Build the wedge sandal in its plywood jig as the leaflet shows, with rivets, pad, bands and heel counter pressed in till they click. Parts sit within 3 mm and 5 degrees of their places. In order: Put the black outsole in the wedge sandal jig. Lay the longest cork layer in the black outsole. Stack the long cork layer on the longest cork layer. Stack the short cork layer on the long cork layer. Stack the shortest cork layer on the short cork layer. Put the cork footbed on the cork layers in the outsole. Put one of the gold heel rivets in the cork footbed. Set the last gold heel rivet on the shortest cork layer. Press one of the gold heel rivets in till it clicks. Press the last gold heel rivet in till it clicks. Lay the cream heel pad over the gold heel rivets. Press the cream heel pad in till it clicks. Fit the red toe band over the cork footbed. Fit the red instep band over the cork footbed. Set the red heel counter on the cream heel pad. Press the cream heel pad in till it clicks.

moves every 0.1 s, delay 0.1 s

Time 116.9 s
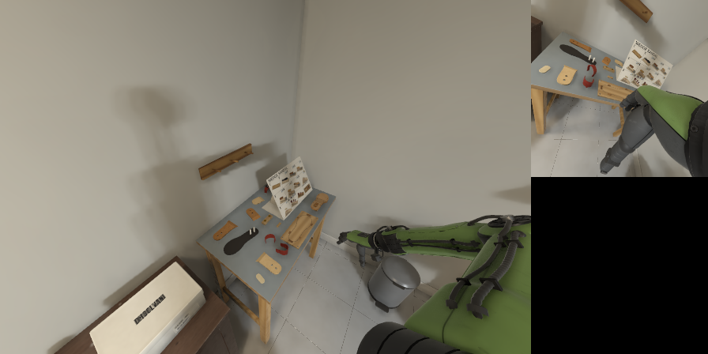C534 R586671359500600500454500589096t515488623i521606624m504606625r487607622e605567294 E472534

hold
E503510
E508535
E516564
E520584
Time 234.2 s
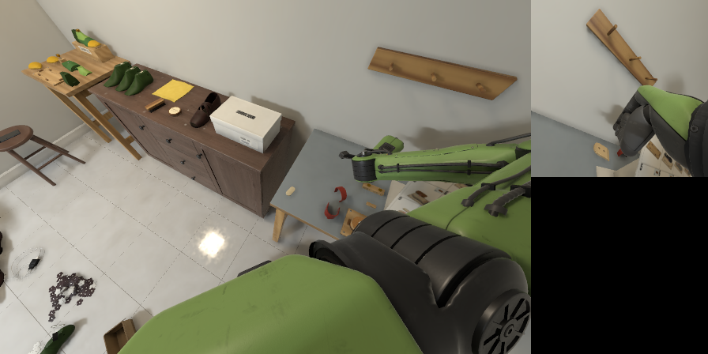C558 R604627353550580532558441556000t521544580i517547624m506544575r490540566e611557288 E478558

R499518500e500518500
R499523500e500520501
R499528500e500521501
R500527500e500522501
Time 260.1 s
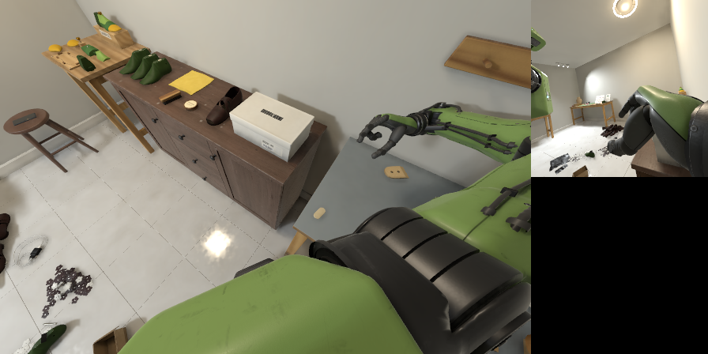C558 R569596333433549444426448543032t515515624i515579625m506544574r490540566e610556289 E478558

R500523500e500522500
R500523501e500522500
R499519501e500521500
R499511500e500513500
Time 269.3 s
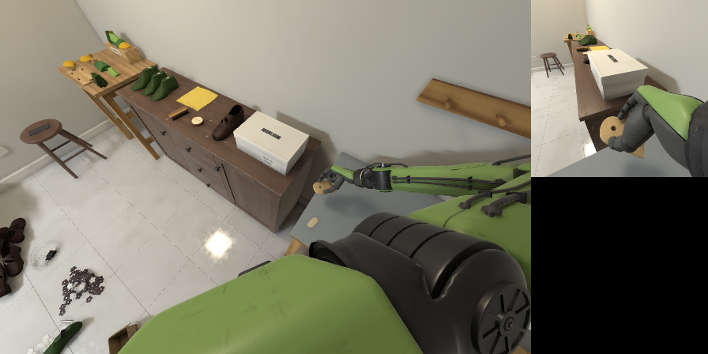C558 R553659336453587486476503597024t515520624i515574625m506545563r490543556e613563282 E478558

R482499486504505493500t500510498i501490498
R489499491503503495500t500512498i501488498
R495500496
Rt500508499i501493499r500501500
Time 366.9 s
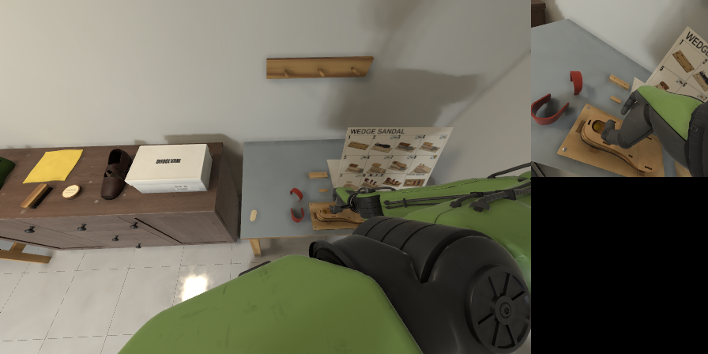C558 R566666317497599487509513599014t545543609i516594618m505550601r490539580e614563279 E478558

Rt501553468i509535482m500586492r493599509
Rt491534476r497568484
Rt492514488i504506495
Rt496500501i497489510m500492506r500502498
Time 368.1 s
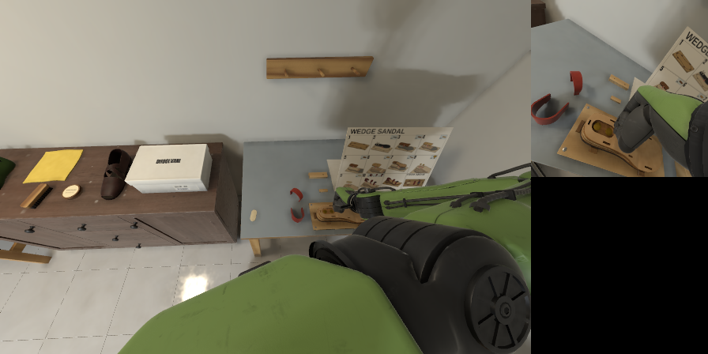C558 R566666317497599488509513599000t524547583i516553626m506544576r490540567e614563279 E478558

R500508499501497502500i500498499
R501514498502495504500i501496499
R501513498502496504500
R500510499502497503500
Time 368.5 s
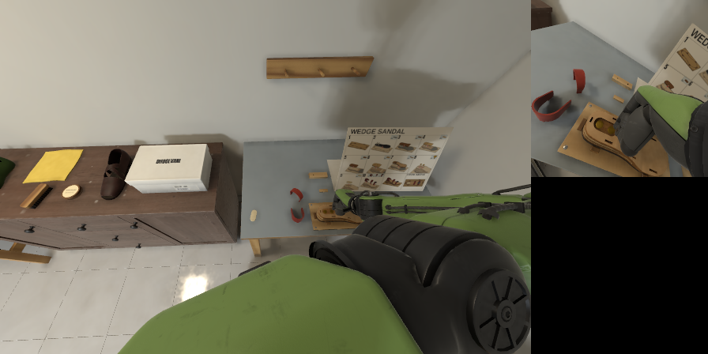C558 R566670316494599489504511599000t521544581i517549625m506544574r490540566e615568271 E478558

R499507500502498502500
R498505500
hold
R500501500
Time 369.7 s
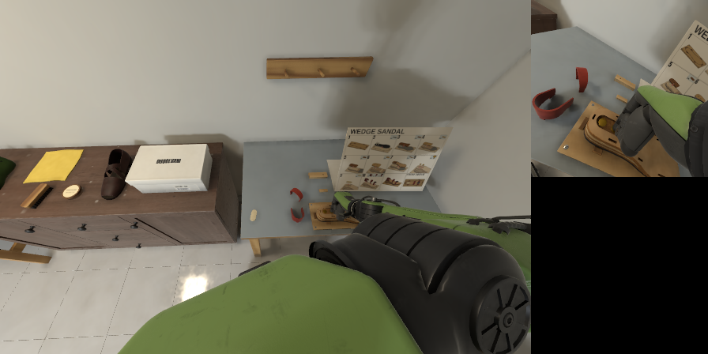C558 R566674317491599493501507600000t521544581i518545624m506544574r490540566e614578260 E478558

hold
Ri499503501
hold
Ri499504501
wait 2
R493497497i499505502
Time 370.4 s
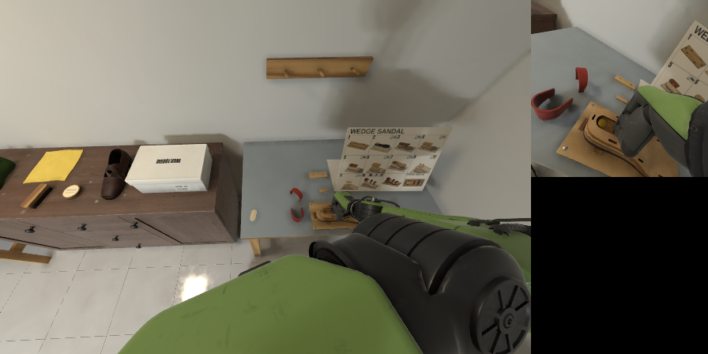C558 R566675318491599494501506600000t521543581i518544623m506544574r490540566e614579259 E478558

R485489498500500500500i499506502
R483491500501499501500
R486497499502498502500i500501500
R492503498502499501500
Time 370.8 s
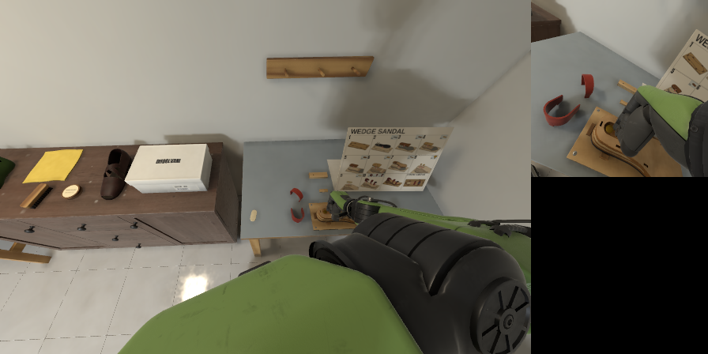C558 R560672316490599495500505600000t521544581i517547624m506544574r490540566e614579258 E478558

R497505499502500501500
Ri500502501
Ri500502501
hold
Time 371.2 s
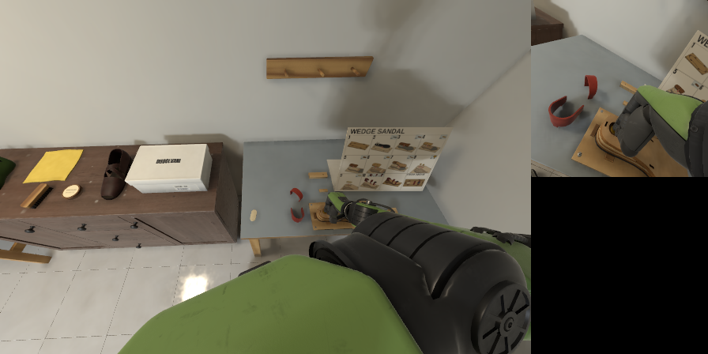C558 R559673316489599496500504600000t521544581i518546624m506544574r490540566e612584253 E478558

R500500500
R500501500
R500504500
R500507499501500500500
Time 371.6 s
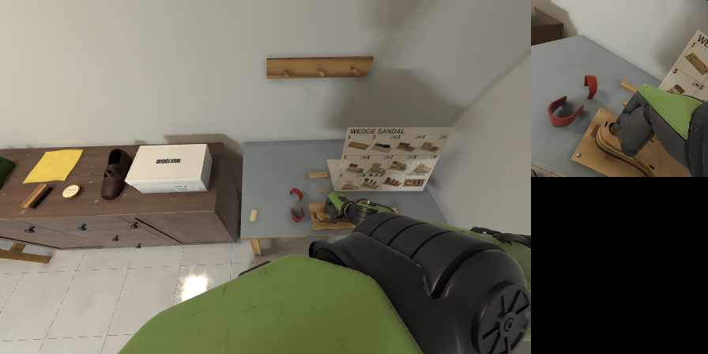C558 R559674317489599497500503600000t521544581i518548625m506544574r490540566e612585253 E478558

R500508499i499501500
R501509498
hold
Ri499506502
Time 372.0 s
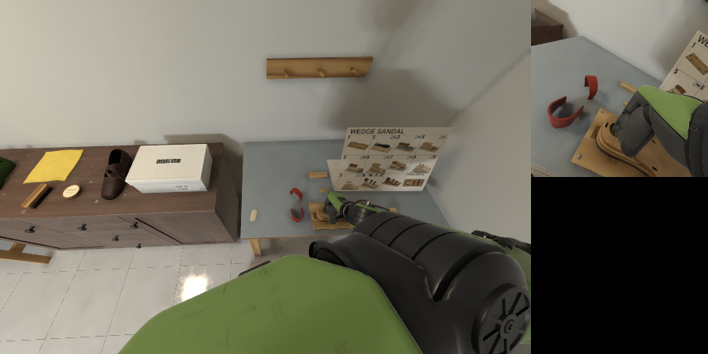C558 R558675318489599498499502600000t521543580i518544623m506544574r490540566e611588251 E478558

Rt500501500
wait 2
Ri499505502
R502508497
Ri499506502
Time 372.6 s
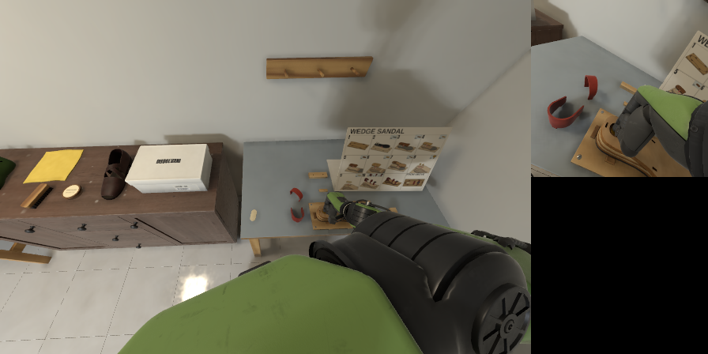C558 R558675318489599498499502600000t521544580i518544623m506544574r490540566e611588251 E478558

Ri498508502
hold
R502507496i499507502
R503500498498501498500i498508503
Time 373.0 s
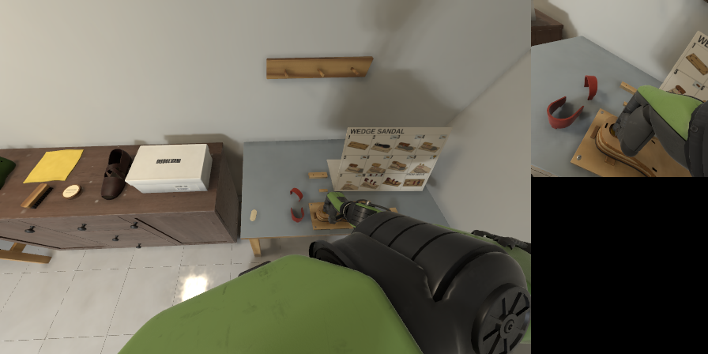C558 R558674318489599498499502600000t521544580i518545623m506544574r490540566e611588251 E478558

R505491500497501497500i498508503
R503480503497502497500
R499472503497502496500i500498500
R496475501497501496500i501495499
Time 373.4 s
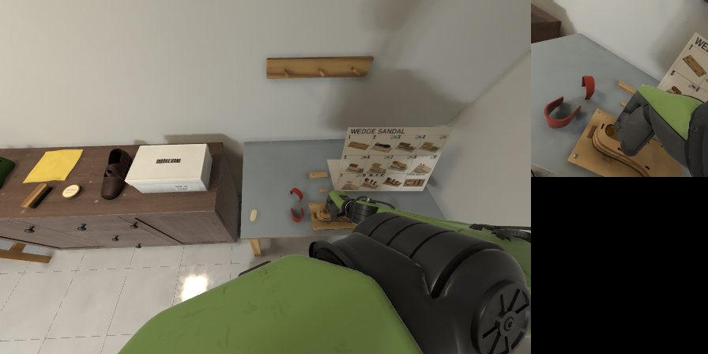C558 R560670318492600496501505600000t521544580i516553626m506544574r490540566e613580258 E478558

R495482500
R496491499499500499500
hold
R501499499
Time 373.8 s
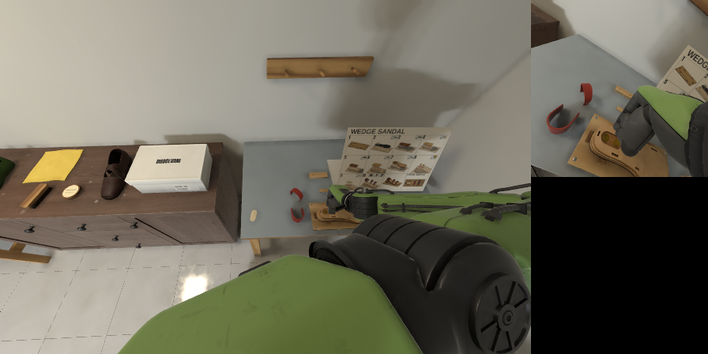C558 R558662318496600493503507600000t521544580i517548625m506544574r490540566e615569272 E478558

hold
hold
hold
Rt500500508i499508502
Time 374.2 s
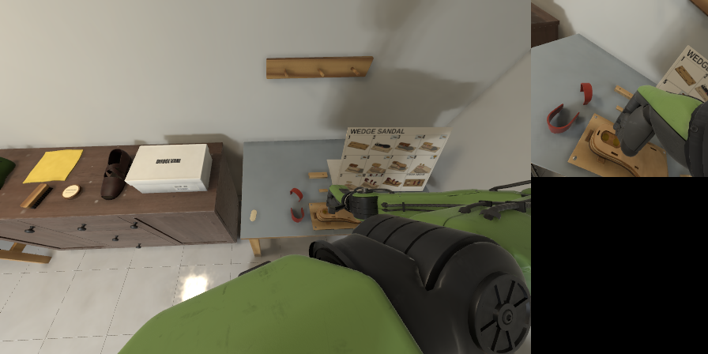C558 R558662318496600493502507600000t521544580i517548625m506544574r490540566e615568273 E478558

Rt498491529i497527504
Rt495467542i497545502
Rt495450532i499546497
Rt497456513i501530495
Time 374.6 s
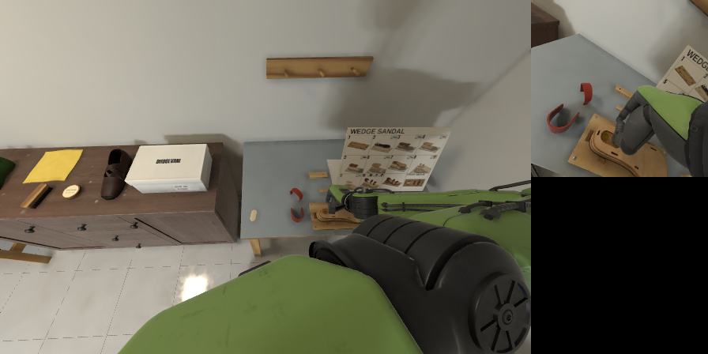C558 R558662318496600493502507600011t519534611i515576629m506544574r490540566e615568273 E478558

Rt499474499
hold
hold
hold
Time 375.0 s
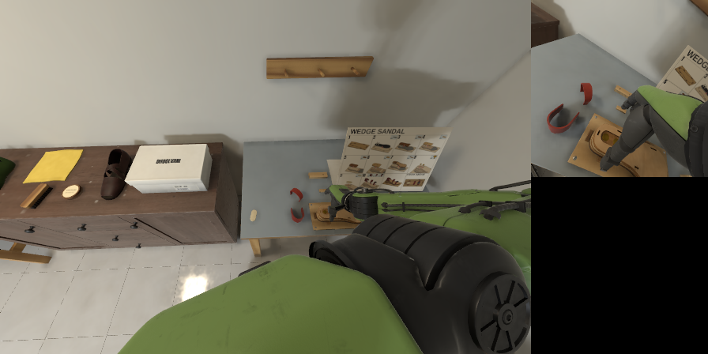C558 R558662318496600493502507600069t516489623i516603625m506544574r490540566e615568273 E478558

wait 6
B500500501
B500500506
B500500517
B500500529
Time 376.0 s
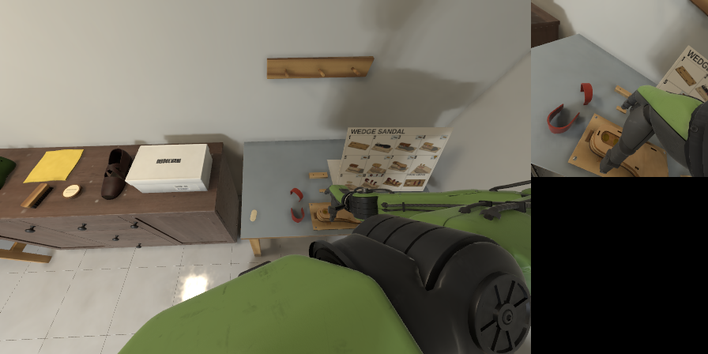C558 R558662318496600493502507600071t515488623i516603625m506544574r490540566e615568273 E478558

B500500540
B500500550
R499500500 B500500558
B500500566
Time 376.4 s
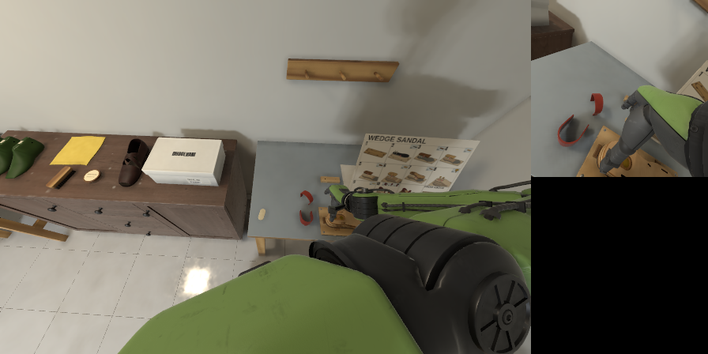C558 R558662318496600493502507600071t515488623i516603625m506544574r490540566e615568273 E478558

R499499500 B500500572
B500500576
B500500579
B500500580
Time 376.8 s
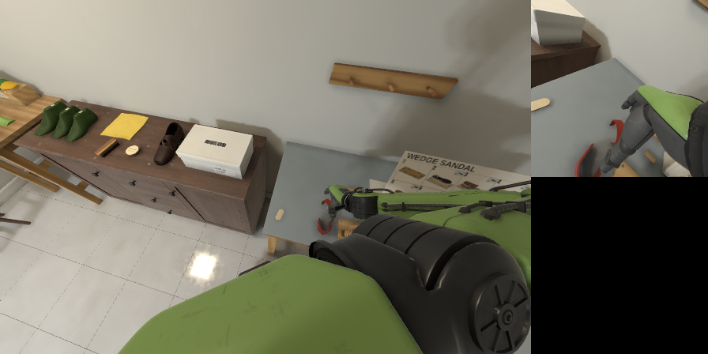C558 R558662318496600493502507600071t515488623i516603624m506544574r490540566e615568273 E478558

B500500578
B500500576
B500500572
R500500500 B500500567
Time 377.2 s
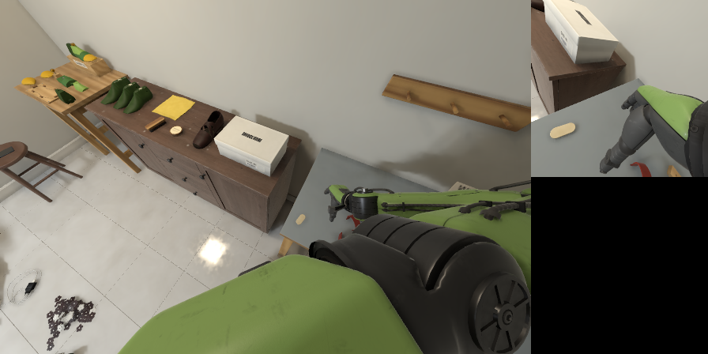C558 R558662318496600493502507600071t515488623i516603624m506544574r490540566e615568273 E478558

B500500559
B500500550
B500500541
B500500530
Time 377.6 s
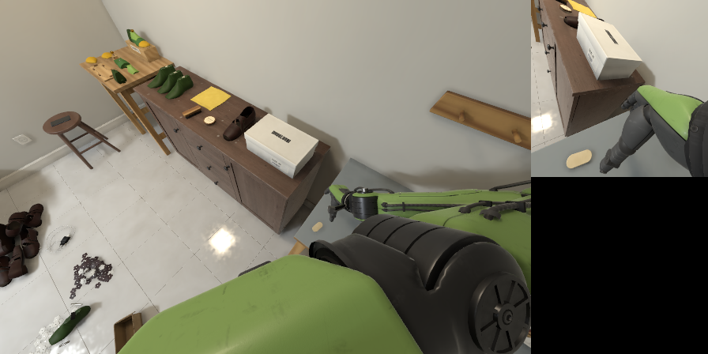C558 R558662318496600493502507600071t515488623i516603624m506544574r490540566e615568273 E478558

B500500519
hold
R501500499
hold
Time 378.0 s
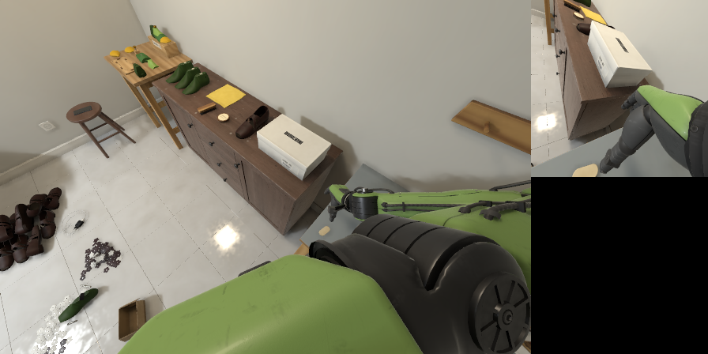C558 R558662318496600493502507600071t515488623i516603624m506544574r490540566e615568273 E478558

hold
hold
hold
R500500500500500500500
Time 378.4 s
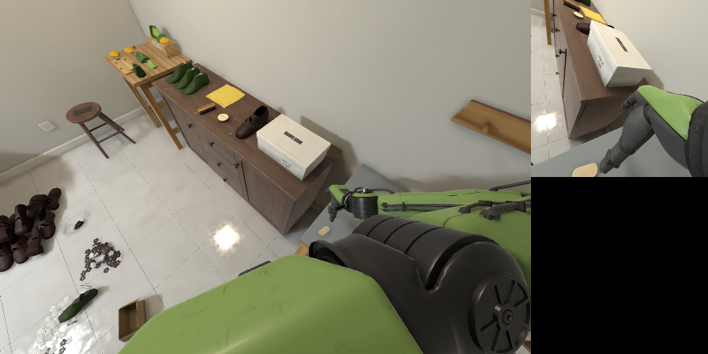C558 R558662318496600493502508600071t515488623i516603625m506544574r490540566e615568273 E478558

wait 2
R498500494499494497500t499510501i499495501
R497501488499487494500t500516501i500488501
R496502482498481491500t500515497i500489500
R496503478498477490500t500512491i500493498
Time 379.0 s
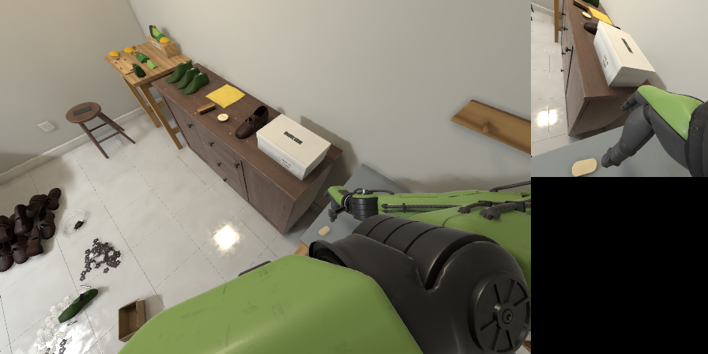C558 R558663315501600491494509599057t515498624i515596626m506544574r490540566e615568272 E478558

R496504478498475490500t501512484i500491488
R497507480499475491500t501510486i501488482
R501520484501478496500t501511491i501491485
R506533488503483502500t500503497i501491493
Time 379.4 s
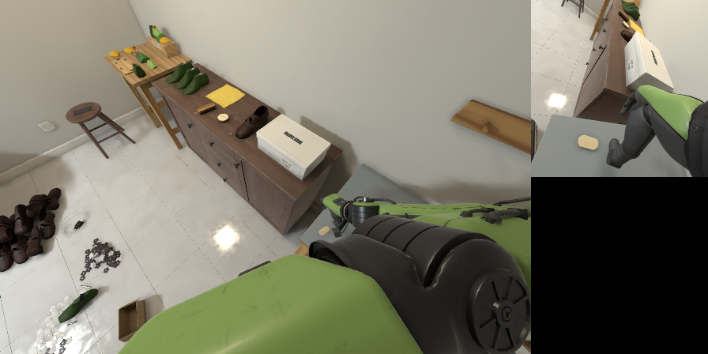C558 R557664306518598493461514591032t517515609i516580614m506544574r490540566e615572265 E478558

R508536491504489505500t500505499i500497499
R507529493504495506500t499501499i500498499
R504517497t500510498i501491497m500500498r500500498
R501506500t500501500i500498500m500500499r501500500
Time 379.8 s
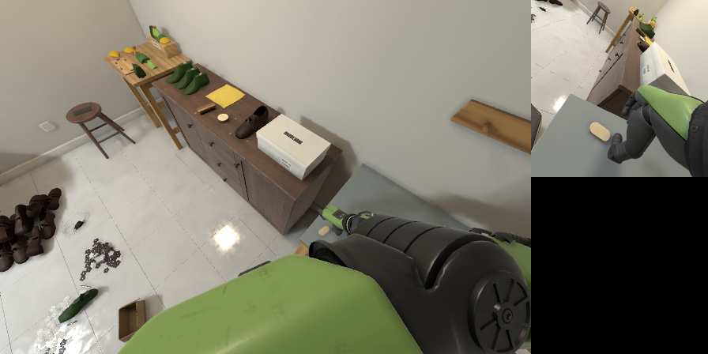C558 R560678303514599501445507583023t516521606i516574607m506544574r490540566e612583247 E478558

Rt501507499i501491498m500500498r500500499
R500500500500500500500t500497501i499503502m500500501r500500501
Rt500497501
hold
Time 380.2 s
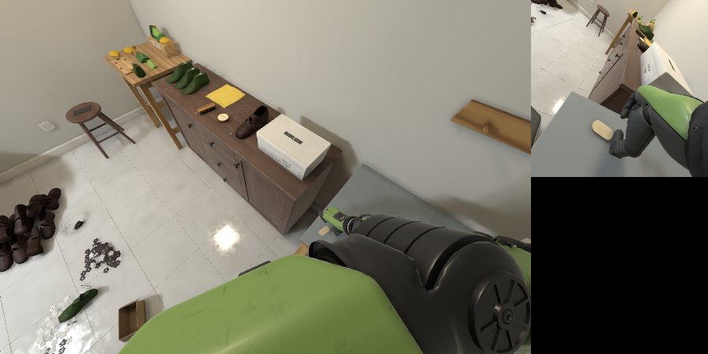C558 R560680302513599501445506583014t517527605i517566606m506544573r490540565e612584245 E478558

hold
hold
R500513497503500501500
R499525495505500502500
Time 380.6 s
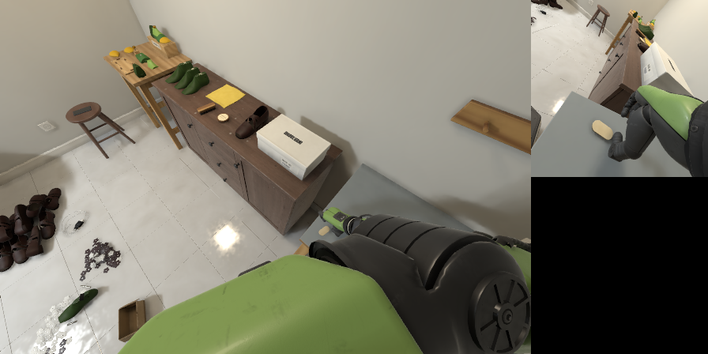C558 R560680302513599502444506583020t516523606i517571608m506544574r490540566e612584245 E478558

R498526494506501502500
R498520497504501501500
R499513499502501500500
R499508501501500500500
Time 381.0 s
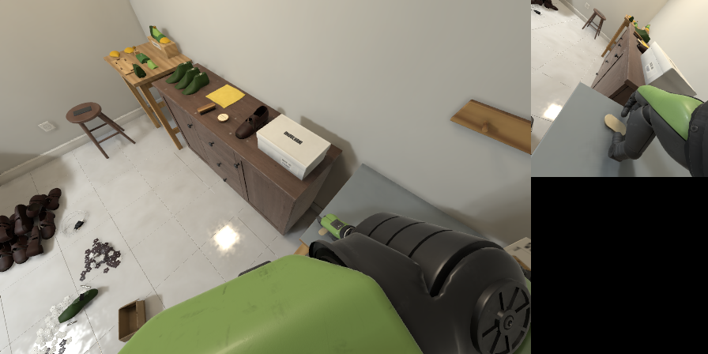C558 R560690301511599509446498584020t516523606i517571608m506544574r490540566e604596233 E478558

R500504500501500500500
hold
hold
hold
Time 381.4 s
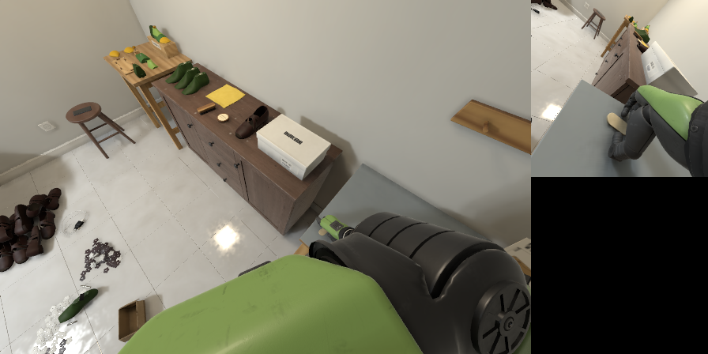C558 R560692301511599510446498584020t516523606i517571608m506544574r490540566e602598231 E478558

hold
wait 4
Rt501505500i501495500
hold
Ri501495500
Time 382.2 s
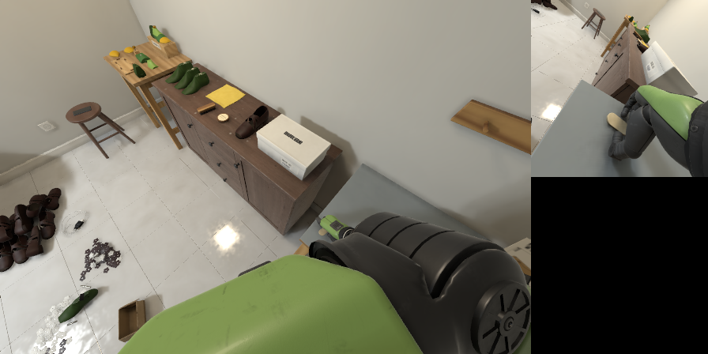C558 R560692301511599510446498584016t517525607i517569608m506544574r490540566e602598231 E478558

Rt500502500i500495500
Ri500495500
Rt500502500i500495500
Rt500499499i500498499
Rt500502498i501497497m500500498r500501498
